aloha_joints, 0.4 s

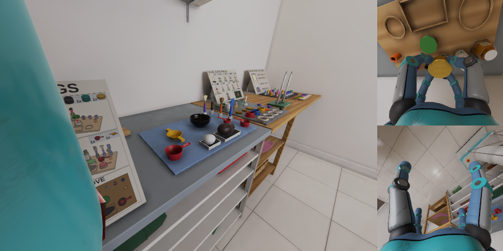R joints 88 88 -62 104 -70 104 130, 409 -389 352, 0 0 -100, 1 100 0, 126, tips 0 -73 123, 72 0 123, 0 72 123, -72 0 123. L joints 32 133 -109 88 -21 45 143, 14 754 163, 1 0 -100, -75 -67 -1, 39, tips 0 26 123, 26 0 122, 0 -26 122, -26 0 122. Torso joints 426. Base. Head 50 25. Camera 136 70 291, 58 69 -42, 76 -64 0
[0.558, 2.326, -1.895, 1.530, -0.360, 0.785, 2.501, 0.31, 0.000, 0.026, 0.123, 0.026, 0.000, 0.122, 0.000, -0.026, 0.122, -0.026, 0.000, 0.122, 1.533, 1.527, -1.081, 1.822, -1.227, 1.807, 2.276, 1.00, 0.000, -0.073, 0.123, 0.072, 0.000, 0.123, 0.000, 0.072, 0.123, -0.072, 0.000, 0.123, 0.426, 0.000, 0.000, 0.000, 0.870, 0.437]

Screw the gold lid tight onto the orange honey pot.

[0.669, 2.321, -2.163, 1.405, -0.207, 0.824, 2.460, 0.19, 0.000, 0.010, 0.116, 0.004, 0.000, 0.112, 0.000, -0.002, 0.111, -0.004, 0.000, 0.112, 1.530, 1.527, -1.082, 1.823, -1.229, 1.804, 2.275, 1.00, 0.000, -0.073, 0.123, 0.072, 0.000, 0.123, 0.000, 0.072, 0.123, -0.072, 0.000, 0.123, 0.427, 0.000, 0.000, 0.000, 0.869, 0.437]
